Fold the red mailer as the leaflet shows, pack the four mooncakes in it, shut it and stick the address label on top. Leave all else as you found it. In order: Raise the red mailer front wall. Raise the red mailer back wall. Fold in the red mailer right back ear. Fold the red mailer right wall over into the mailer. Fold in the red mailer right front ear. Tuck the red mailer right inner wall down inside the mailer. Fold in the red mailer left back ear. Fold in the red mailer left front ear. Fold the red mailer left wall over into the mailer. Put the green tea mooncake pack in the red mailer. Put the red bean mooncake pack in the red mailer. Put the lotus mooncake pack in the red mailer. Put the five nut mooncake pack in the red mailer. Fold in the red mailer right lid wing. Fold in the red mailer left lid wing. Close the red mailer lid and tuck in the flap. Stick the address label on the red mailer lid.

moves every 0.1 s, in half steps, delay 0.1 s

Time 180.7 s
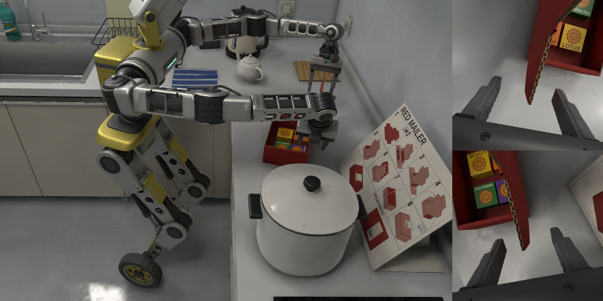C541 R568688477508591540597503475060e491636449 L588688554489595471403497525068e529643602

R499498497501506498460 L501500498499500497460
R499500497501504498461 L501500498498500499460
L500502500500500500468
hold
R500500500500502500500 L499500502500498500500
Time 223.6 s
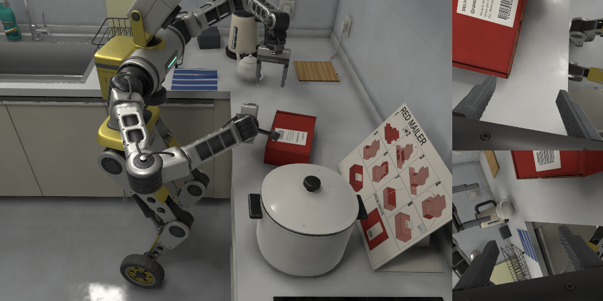C541 R521681500515547587492588454080e453658412 L540678550494597477403499524080e513627629

hold
hold
hold
hold
hold
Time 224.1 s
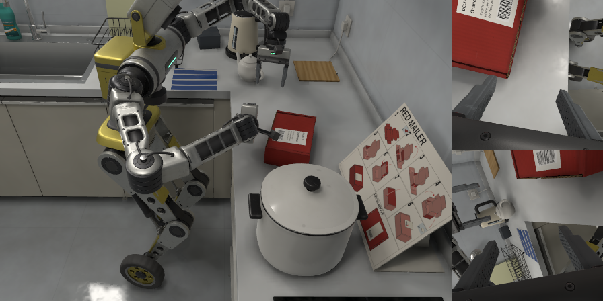C541 R521681500515547587492588454080e453658412 L540678550494597477403499524080e513627629

hold
hold
hold
hold
hold
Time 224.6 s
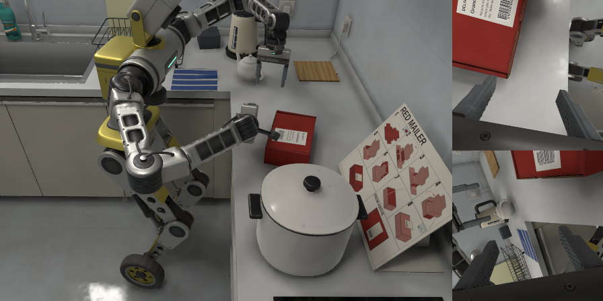C541 R521681500515547587492588454080e453658412 L540678550494597477403499524080e513627629

done
